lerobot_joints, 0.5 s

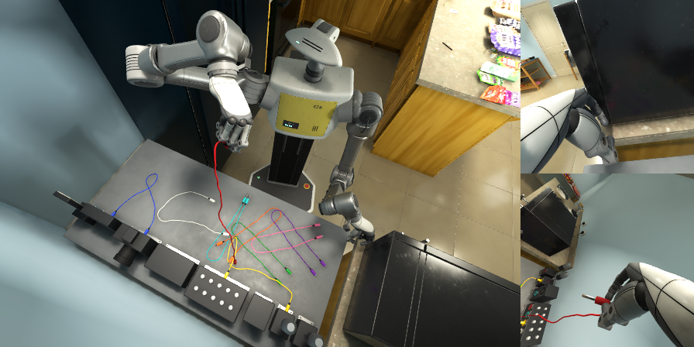R joints 111 78 -48 122 93 -85 23, 525 -200 739, 48 -22 -85, 67 71 19, 0, tips 18 43 122, 19 65 122, 7 49 67, -11 46 60. L joints 12 5 -13 120 -39 -116 92, 518 322 165, 37 1 -93, 1 -100 -1, 10, tips 17 -32 122, 18 -69 124, 7 -47 80, -11 -43 71. Torso joints 825. Base. Camera 843 -80 1229, -47 -5 -88, -19 98 4
{"right_j1.pos": 111.0, "right_j2.pos": 78.0, "right_j3.pos": -48.3, "right_j4.pos": 121.7, "right_j5.pos": 92.6, "right_j6.pos": -85.5, "right_j7.pos": 22.6, "right_grip.pos": 0, "right_thumb_x.pos": 18.5, "right_thumb_y.pos": 42.9, "right_thumb_z.pos": 121.6, "right_index_x.pos": 19.2, "right_index_y.pos": 64.7, "right_index_z.pos": 122.5, "right_middle_x.pos": 6.8, "right_middle_y.pos": 48.8, "right_middle_z.pos": 67.5, "right_ring_x.pos": -11.0, "right_ring_y.pos": 46.5, "right_ring_z.pos": 59.6, "left_j1.pos": 11.8, "left_j2.pos": 4.8, "left_j3.pos": -13.3, "left_j4.pos": 120.0, "left_j5.pos": -38.6, "left_j6.pos": -115.6, "left_j7.pos": 92.3, "left_grip.pos": 9, "left_thumb_x.pos": 16.7, "left_thumb_y.pos": -32.3, "left_thumb_z.pos": 122.1, "left_index_x.pos": 17.9, "left_index_y.pos": -69.4, "left_index_z.pos": 123.6, "left_middle_x.pos": 6.8, "left_middle_y.pos": -46.7, "left_middle_z.pos": 79.9, "left_ring_x.pos": -10.6, "left_ring_y.pos": -43.2, "left_ring_z.pos": 71.3, "t1.pos": 825.4, "forward.pos": 0.0, "left.pos": 0.0, "turn_left.pos": 0.0}

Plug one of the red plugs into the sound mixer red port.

{"right_j1.pos": 124.2, "right_j2.pos": 76.6, "right_j3.pos": -43.9, "right_j4.pos": 116.0, "right_j5.pos": 88.6, "right_j6.pos": -93.6, "right_j7.pos": 29.5, "right_grip.pos": 0, "right_thumb_x.pos": 23.1, "right_thumb_y.pos": 78.6, "right_thumb_z.pos": 97.6, "right_index_x.pos": 27.1, "right_index_y.pos": 27.4, "right_index_z.pos": 95.4, "right_middle_x.pos": 6.8, "right_middle_y.pos": 48.1, "right_middle_z.pos": 67.5, "right_ring_x.pos": -11.0, "right_ring_y.pos": 46.5, "right_ring_z.pos": 59.3, "left_j1.pos": 11.8, "left_j2.pos": 4.9, "left_j3.pos": -12.8, "left_j4.pos": 120.0, "left_j5.pos": -38.0, "left_j6.pos": -115.4, "left_j7.pos": 92.1, "left_grip.pos": 11, "left_thumb_x.pos": 16.9, "left_thumb_y.pos": -32.9, "left_thumb_z.pos": 122.1, "left_index_x.pos": 17.0, "left_index_y.pos": -74.0, "left_index_z.pos": 124.5, "left_middle_x.pos": 6.7, "left_middle_y.pos": -46.7, "left_middle_z.pos": 80.0, "left_ring_x.pos": -11.2, "left_ring_y.pos": -43.1, "left_ring_z.pos": 70.7, "t1.pos": 826.1, "forward.pos": 0.0, "left.pos": 0.0, "turn_left.pos": 0.0}
